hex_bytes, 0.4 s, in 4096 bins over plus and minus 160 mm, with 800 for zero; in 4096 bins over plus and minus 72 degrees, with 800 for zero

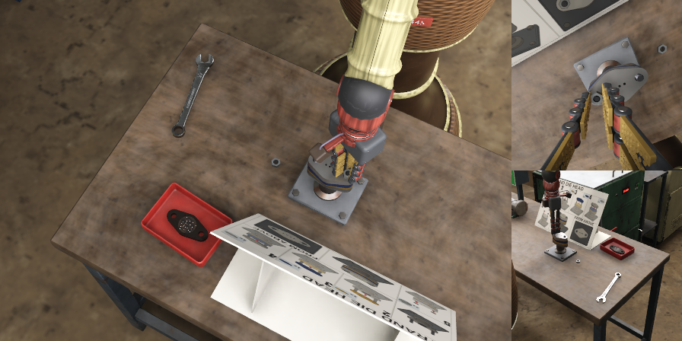R 144 1225 562, 0 100 0, -60 0 80, 16. Camera 1356, -2 91 42, 100 2 0

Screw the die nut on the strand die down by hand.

800800800800802CE0F33
